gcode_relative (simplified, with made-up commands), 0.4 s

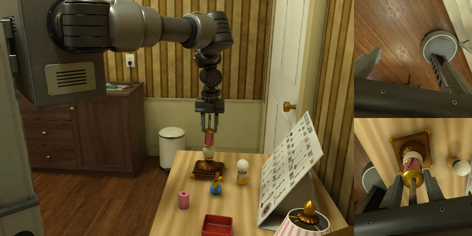R 591 -69 955, 0 0 -100, 66 -75 0, 37. L 332 477 1273, 0 0 -100, 0 -100 0, 110. Base. Camera -174 -912 1364, 56 77 -31, 81 -59 -1

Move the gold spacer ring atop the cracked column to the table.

T1 G91 G1 X0.1 Y-0.4 Z51.6 A0.0 B0.0 C0.0 S33.3
